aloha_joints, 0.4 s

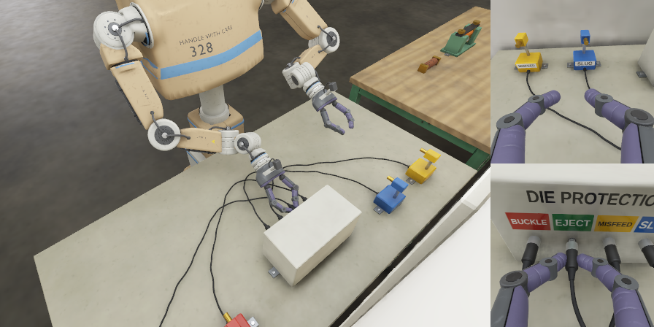R joints 35 6 -79 72 46 -51 130, 556 -90 58, 89 -2 -45, -2 -100 0, 8, tips 0 -13 146, 0 12 146. L joints 37 37 -90 117 72 -60 111, 480 224 139, 91 0 -42, 0 -100 0, 27, tips 0 23 146, 0 -22 147. Torso joints 589. Base. Camera 847 -456 775, -54 38 -75, 62 79 -4
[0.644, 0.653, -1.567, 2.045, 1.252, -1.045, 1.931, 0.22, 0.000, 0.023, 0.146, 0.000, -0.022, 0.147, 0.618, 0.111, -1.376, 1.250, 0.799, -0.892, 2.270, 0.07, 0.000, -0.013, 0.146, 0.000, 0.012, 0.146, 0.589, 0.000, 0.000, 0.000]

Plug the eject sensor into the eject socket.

[0.647, 0.655, -1.564, 2.039, 1.232, -1.048, 1.951, 0.22, 0.000, 0.022, 0.146, 0.000, -0.022, 0.147, 0.634, 0.086, -1.317, 1.171, 0.708, -0.847, 2.311, 0.00, 0.000, 0.016, 0.129, 0.000, -0.030, 0.116, 0.589, 0.000, 0.000, 0.000]
